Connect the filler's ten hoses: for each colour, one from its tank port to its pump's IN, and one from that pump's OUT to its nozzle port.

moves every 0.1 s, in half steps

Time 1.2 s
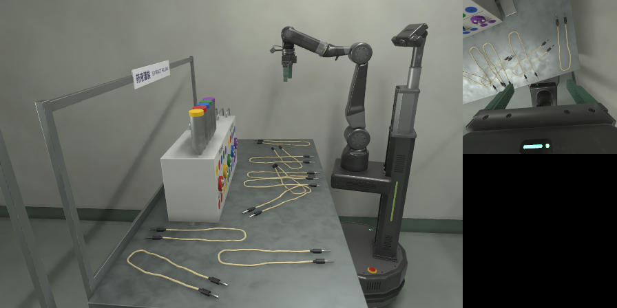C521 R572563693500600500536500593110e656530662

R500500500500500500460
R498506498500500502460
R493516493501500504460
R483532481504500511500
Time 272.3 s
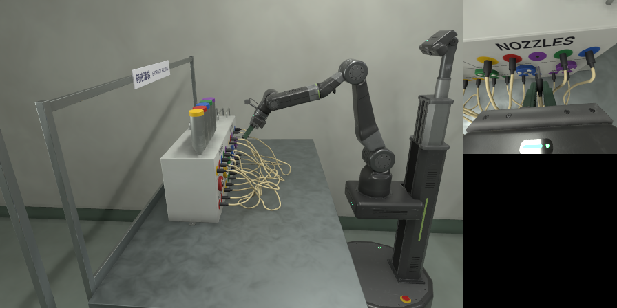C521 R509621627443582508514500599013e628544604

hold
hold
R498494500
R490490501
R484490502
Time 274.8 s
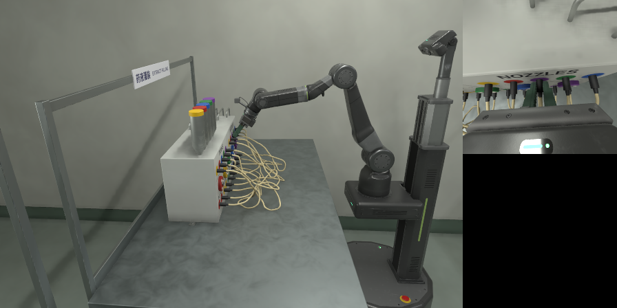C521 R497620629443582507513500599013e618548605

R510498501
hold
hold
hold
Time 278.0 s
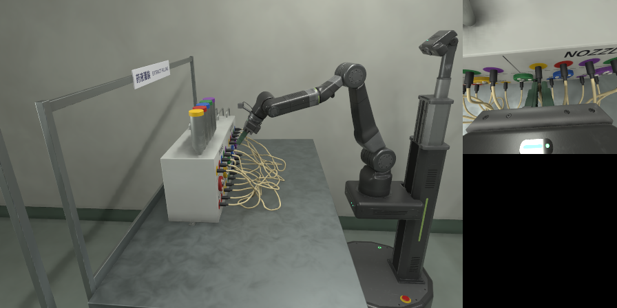C521 R500620601443582508513500599007e623547596

R490498501500500504500
R476498503501500508500
R470500506
R466498506500500502500
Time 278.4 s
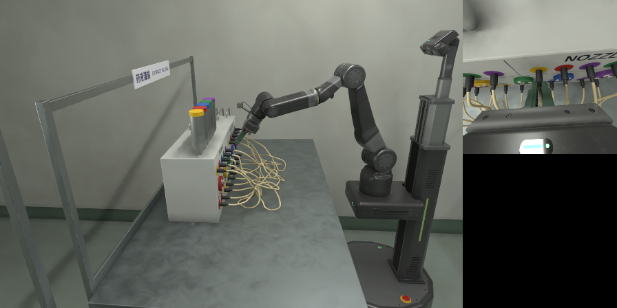C521 R499619601441581508513500599008e621548595

R464500506501500506500
R476508505501500508500
R482512502500500504500
R486512502500500498500
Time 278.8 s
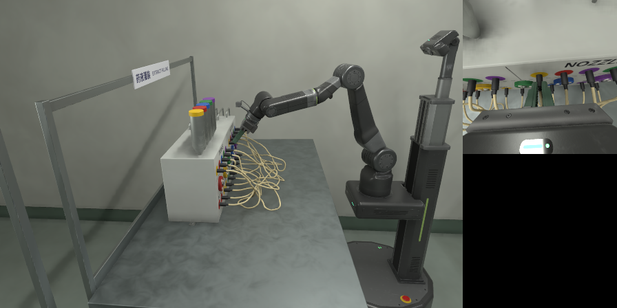C521 R496618601440580508513500599008e620548595

R508512501499500494500
R528512499499500494500
R530512498
R514502500500500498500
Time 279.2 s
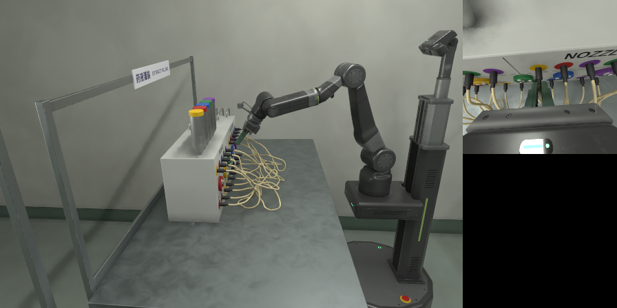C521 R500620601443582508513500599007e622547596

hold
hold
R502498500500500500519
hold
hold
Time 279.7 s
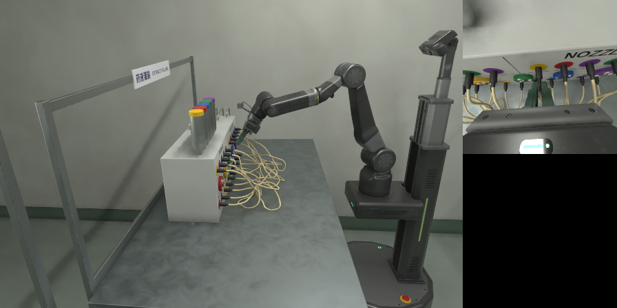C521 R500620601443582507513500599007e622547596

hold
hold
hold
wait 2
R510490501
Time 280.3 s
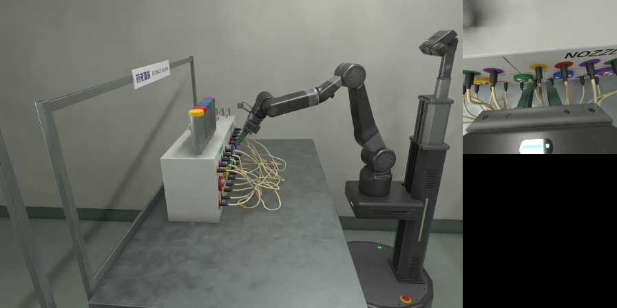C521 R500620601443582508513500599026e622547596

R518478502
R531462508
R543452521
R547460553
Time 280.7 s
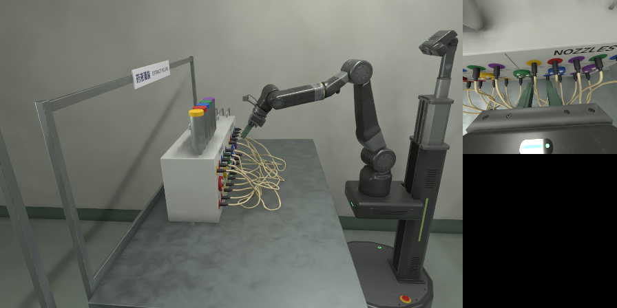C521 R507611604443582507513500599026e629544597

R544476579
R536488584
R531490573
R522494552
